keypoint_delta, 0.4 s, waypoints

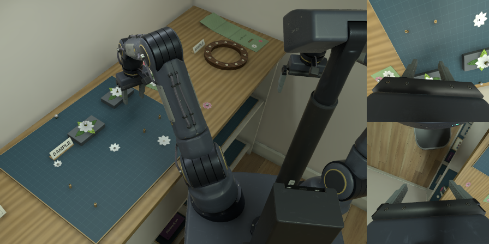R 426 820 936, 0 100 0, -100 0 8, 110. L -119 989 1042, 0 100 0, -84 0 -54, 55. Base. Camera 1930, 5 73 68, 100 -6 0

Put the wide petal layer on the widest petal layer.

R501500500499500500499500500 L604511375500500500501500499 B500500500
